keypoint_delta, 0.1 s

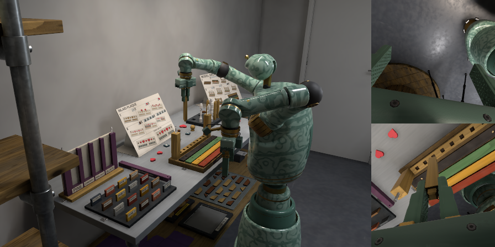R 1 511 1763, -1 100 1, 81 0 59, 15. L 159 564 1078, 0 100 -1, 29 1 96, 110. Base. Camera 839, 0 35 94, 100 0 0

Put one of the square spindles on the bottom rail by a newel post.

R487505452504500502490501498 L500500500500500500500500500 B500500500
